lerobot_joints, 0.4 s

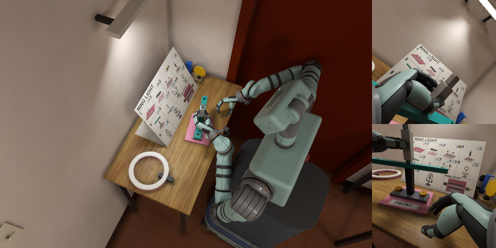R joints -1 76 -25 128 59 -25 60, 360 -230 50, -4 61 -79, 99 10 2, 34, tips 13 16 105, 20 62 105, 6 63 105. L joints 17 4 -53 115 -45 -53 158, 425 -97 190, 54 -84 2, -84 -54 -7, 17, tips 12 -23 104, 20 -53 104, 5 -53 105. Torso joints 217. Base. Camera 121 570 1364, 25 -42 -87, -86 -52 1
{"right_j1.pos": -1.0, "right_j2.pos": 75.8, "right_j3.pos": -25.3, "right_j4.pos": 128.3, "right_j5.pos": 59.4, "right_j6.pos": -24.6, "right_j7.pos": 60.0, "right_grip.pos": 43, "right_thumb_x.pos": 12.7, "right_thumb_y.pos": 15.6, "right_thumb_z.pos": 104.6, "right_index_x.pos": 19.7, "right_index_y.pos": 62.4, "right_index_z.pos": 105.3, "right_middle_x.pos": 5.5, "right_middle_y.pos": 62.8, "right_middle_z.pos": 105.1, "left_j1.pos": 16.6, "left_j2.pos": 4.5, "left_j3.pos": -53.0, "left_j4.pos": 115.0, "left_j5.pos": -44.6, "left_j6.pos": -52.6, "left_j7.pos": 158.4, "left_grip.pos": 21, "left_thumb_x.pos": 11.9, "left_thumb_y.pos": -23.2, "left_thumb_z.pos": 103.9, "left_index_x.pos": 20.0, "left_index_y.pos": -53.2, "left_index_z.pos": 104.2, "left_middle_x.pos": 5.4, "left_middle_y.pos": -52.6, "left_middle_z.pos": 105.0, "t1.pos": 217.3, "forward.pos": 0.0, "left.pos": 0.0, "turn_left.pos": 0.0}

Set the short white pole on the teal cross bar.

{"right_j1.pos": -1.0, "right_j2.pos": 75.8, "right_j3.pos": -25.3, "right_j4.pos": 128.3, "right_j5.pos": 59.4, "right_j6.pos": -24.5, "right_j7.pos": 60.0, "right_grip.pos": 43, "right_thumb_x.pos": 12.5, "right_thumb_y.pos": 15.5, "right_thumb_z.pos": 104.6, "right_index_x.pos": 19.5, "right_index_y.pos": 62.6, "right_index_z.pos": 105.3, "right_middle_x.pos": 5.5, "right_middle_y.pos": 62.8, "right_middle_z.pos": 105.1, "left_j1.pos": 16.5, "left_j2.pos": 5.2, "left_j3.pos": -53.6, "left_j4.pos": 113.6, "left_j5.pos": -46.6, "left_j6.pos": -52.1, "left_j7.pos": 161.1, "left_grip.pos": 3, "left_thumb_x.pos": 15.1, "left_thumb_y.pos": -45.2, "left_thumb_z.pos": 95.9, "left_index_x.pos": 18.7, "left_index_y.pos": -44.1, "left_index_z.pos": 101.2, "left_middle_x.pos": 4.5, "left_middle_y.pos": -42.3, "left_middle_z.pos": 100.4, "t1.pos": 217.2, "forward.pos": -0.2, "left.pos": 0.1, "turn_left.pos": 0.0}
